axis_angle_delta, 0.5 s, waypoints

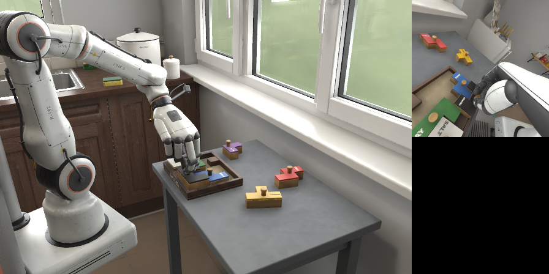R 388 -104 82, 2 -5 -100, -19 -98 5, 6, tips 21 51 176, 34 77 178, 9 79 178, -15 61 80, -31 59 72. Camera -263 -865 616, 64 66 -40, 71 -70 -3

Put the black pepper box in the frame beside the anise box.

position: -0.1 0.0 -1.0; rotation: -0.10 -0.08 -0.99 0.5; gripper: 0.0; thumb: 0.1 1.4 -0.4; index: -0.2 -0.8 -0.3; middle: -0.1 -0.7 -0.3; ring: 0.0 0.0 0.0; little: 0.1 -0.1 0.1
